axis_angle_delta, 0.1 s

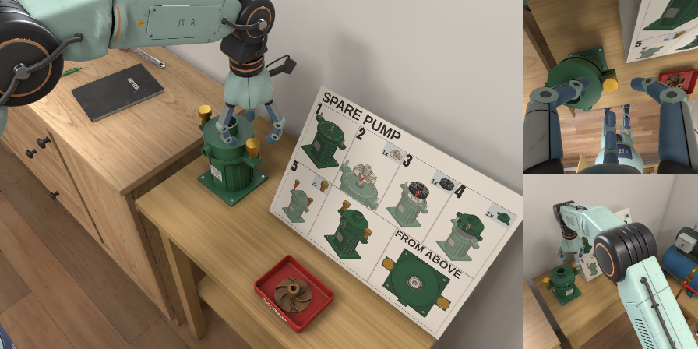R 609 73 988, 2 0 -100, -48 -88 -1, 68, tips 0 -43 147, 36 21 147, -36 21 147. Camera 274 -511 1625, 34 56 -75, 84 -54 -2

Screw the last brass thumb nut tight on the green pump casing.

position: -2.5 -0.3 3.7; rotation: 0.03 -0.79 0.61 8.0; gripper: 8.5; thumb: 0.0 -0.7 0.0; index: 0.7 0.5 0.0; middle: -0.8 0.5 0.0
